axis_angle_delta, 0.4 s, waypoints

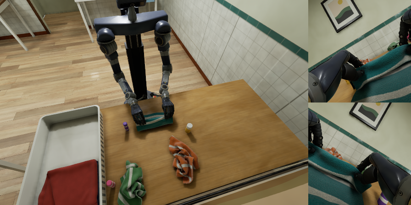R 606 -83 867, 77 17 -62, 62 0 78, 5, tips 17 34 125, 23 53 126, 7 54 128, -13 48 122, -27 49 109. L 608 85 869, 77 -17 -61, -62 0 -78, 3, tips 17 -38 124, 23 -57 127, 5 -55 128, -13 -50 123, -28 -49 109. Base. Camera 1078 -125 1733, -58 15 -80, 26 96 -1

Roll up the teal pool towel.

right position: -1.3 0.0 -1.4; rotation: 0.32 -0.50 0.81 0.2; gripper: 0.0; thumb: 0.2 3.3 -1.6; index: -0.4 -2.2 -1.0; middle: -0.2 -1.4 -0.8; ring: 0.0 -0.1 0.0; little: 0.0 0.0 0.0
left position: -1.4 0.0 -1.5; rotation: -0.53 -0.85 0.00 0.5; gripper: 0.0; thumb: 0.3 -3.1 -1.6; index: -0.4 2.4 -1.0; middle: 0.0 1.4 -0.7; ring: 0.1 0.2 -0.1; little: 0.0 -0.1 0.0
base: 0.0 0.0 0.0
